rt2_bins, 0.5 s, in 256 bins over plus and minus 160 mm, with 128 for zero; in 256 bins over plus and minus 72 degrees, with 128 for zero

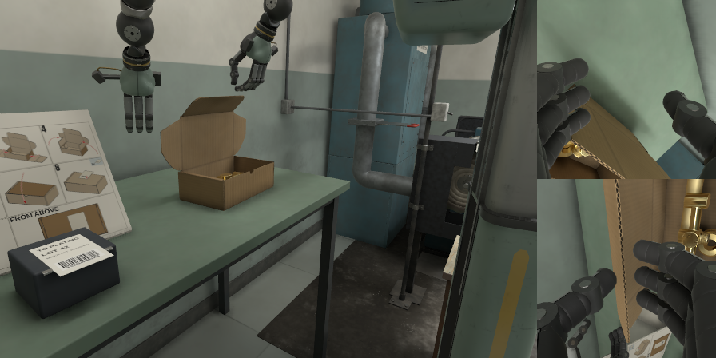R 554 -186 331, 52 -6 -85, -84 9 -53, 14, tips 0 -17 144, 23 14 146, 0 14 147, -23 15 146. L 730 40 238, 35 -32 -88, 59 -65 47, 59, tips 0 39 145, 23 -38 147, 0 -37 147, -23 -38 147. Base. Camera 75 722 336, 37 -89 -28, -92 -39 2

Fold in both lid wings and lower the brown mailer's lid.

0 118 35 131 129 135 155 135 128 113 128 128 143 128 128 141 128 128 143 128 128 127 128 128 128 128 134 128 128 128 128 128 128 128 128 128 128 128 128 128 128 128
